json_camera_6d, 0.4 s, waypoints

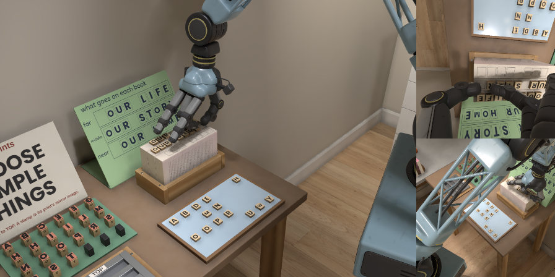R -25 -37 1295, -8 88 47, -70 29 -65, 16, tips 0 -21 158, 30 124 158, 0 18 160, -30 123 158. Camera 1608, -2 -83 -56
{"arm": {"position": [-0.025, -0.037, 1.295], "rotation": [0.711, 0.378, -0.593, -0.699, 0.289, -0.654], "gripper": 0.016, "thumb": [0.000, -0.021, 0.158], "index": [0.030, 0.124, 0.158], "middle": [0.000, 0.018, 0.160], "ring": [-0.030, 0.123, 0.158]}}

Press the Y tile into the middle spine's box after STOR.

{"arm": {"position": [0.007, -0.039, 1.257], "rotation": [0.711, 0.381, -0.591, -0.700, 0.300, -0.648], "gripper": 0.017, "thumb": [0.000, -0.022, 0.158], "index": [0.030, 0.124, 0.158], "middle": [0.000, 0.019, 0.160], "ring": [-0.030, 0.124, 0.157]}}
